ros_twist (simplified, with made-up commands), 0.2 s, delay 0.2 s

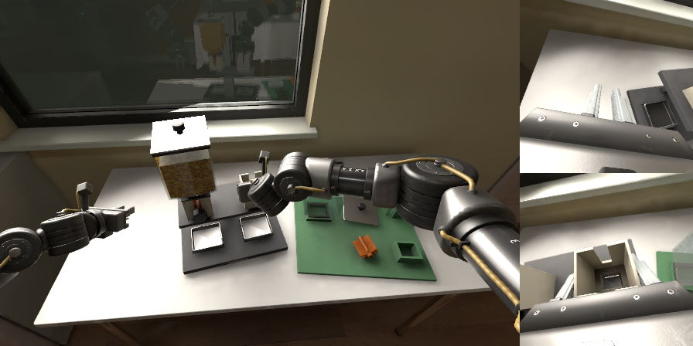R 650 76 208, 72 26 -64, 35 -94 0, 77. L 553 440 171, 79 0 -62, 0 -100 0, 20. Base. Camera 132 8 757, 72 7 -69, 9 -100 0

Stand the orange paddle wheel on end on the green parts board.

right_twist: {linear: {x: 0.000, y: 0.000, z: 0.000}, angular: {x: 0.00, y: 0.00, z: 0.00}}
right_gripper: {position: 0.090}
left_twist: {linear: {x: 0.000, y: 0.000, z: 0.000}, angular: {x: 0.00, y: 0.00, z: 0.00}}
left_gripper: {position: 0.020}
cmd_vel: {linear: {x: 0.000, y: 0.000}, angular: {z: 0.00}}
